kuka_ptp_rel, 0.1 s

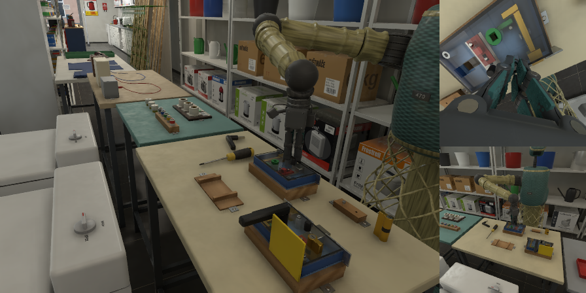R joints 100 33 74 110 96 77 119, 676 -30 78, -1 2 -100, -70 -72 -1, 8. Torso joints 641. Camera 1216 625 452, -38 -83 -40, -91 41 2

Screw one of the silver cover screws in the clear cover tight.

PTP_REL {A1 0.08, A2 0.12, A3 0.01, A4 0.15, A5 -0.27, A6 -0.30, A7 1.11}
GRIP(22.6)
